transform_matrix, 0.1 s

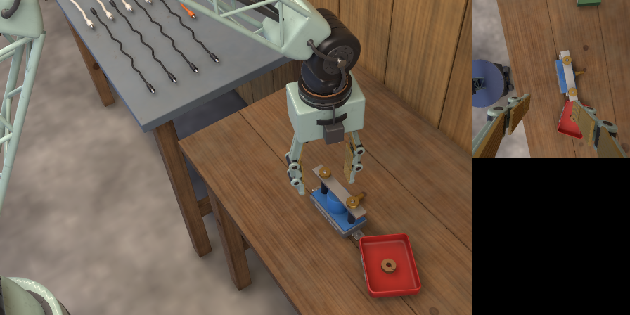R 721 -93 242, 0 0 -100, 95 -32 0, 90. Camera 313 -652 1140, 24 60 -76, 86 -50 -12
matrix: 0.324 0.946 0.001 0.721 0.946 -0.324 0.001 -0.093 0.001 0.001 -1.000 0.242; gripper: 0.090

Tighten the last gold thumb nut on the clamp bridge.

done
